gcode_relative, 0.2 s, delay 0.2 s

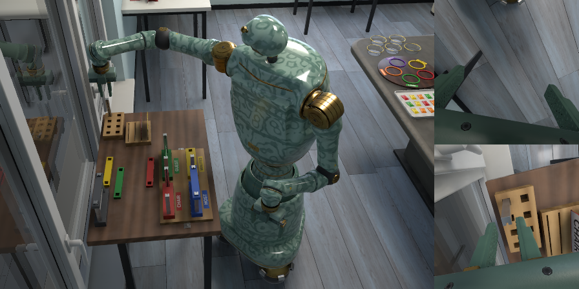R 444 -618 930, 0 0 -100, -80 61 0, 26. L 317 233 685, 0 0 -100, -18 98 0, 110. Base. Camera 1183 825 2029, -52 -53 -67, -72 69 2

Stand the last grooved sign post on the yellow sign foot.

T1 G91 G1 X-0.1 Y-0.3 Z-16.9 A0.2 B-0.1 C0.0 S25.8
